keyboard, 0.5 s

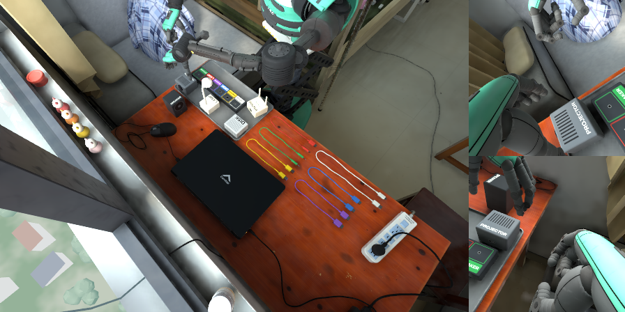R -273 772 916, 26 93 -27, -70 0 -71, 15, tips 17 26 106, 17 68 108, 6 44 74, -10 40 66, -21 39 60. L -248 759 741, -1 100 -2, 70 -1 -71, 92, tips 15 7 125, 21 -100 126, 4 -100 126, -13 -100 122, -28 -97 106. Base. Camera 878, -3 91 41, 100 3 0

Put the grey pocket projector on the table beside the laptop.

R> x1 L> d2 f20 w10 x1
